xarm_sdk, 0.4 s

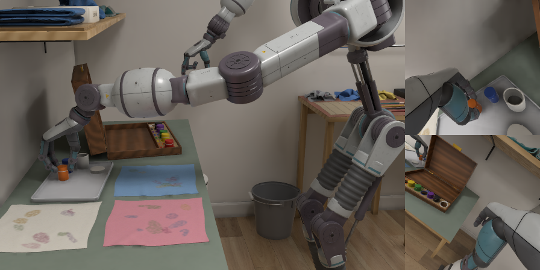R 519 -528 209, -1 0 -100, 100 9 -1, 62, tips 21 2 153, 21 114 155, 8 55 93. L 1008 220 51, 0 0 -100, -100 9 0, 23, tips 21 -35 153, 30 -77 155, 6 -79 155. Base. Camera 712 1601 553, -10 -95 -29, -99 11 0
right.set_servo_cartesian([518.6, -528.3, 209.2, -179.7, -0.1, 95.0])
right.set_gripper_position(442)
right.move_thumb(21.0, 2.0, 153.4)
right.move_index(21.3, 113.8, 154.7)
right.move_middle(8.5, 54.6, 93.1)
left.set_servo_cartesian([1008.2, 220.1, 51.4, 179.9, 0.2, -95.1])
left.set_gripper_position(161)
left.move_thumb(21.1, -34.9, 153.5)
left.move_index(30.4, -77.1, 155.1)
left.move_middle(6.1, -78.7, 154.6)
base.move(0.0, 0.0, 0.0)

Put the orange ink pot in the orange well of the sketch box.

right.move_thumb(21.4, 1.4, 153.3)
right.move_index(21.3, 114.5, 154.6)
right.move_middle(8.5, 54.7, 93.2)
left.set_servo_cartesian([1007.7, 220.7, 81.0, 179.9, 0.1, -95.1])
left.set_gripper_position(56)
left.move_thumb(22.2, -47.9, 150.5)
left.move_index(29.9, -67.6, 152.3)
left.move_middle(6.0, -74.6, 153.3)
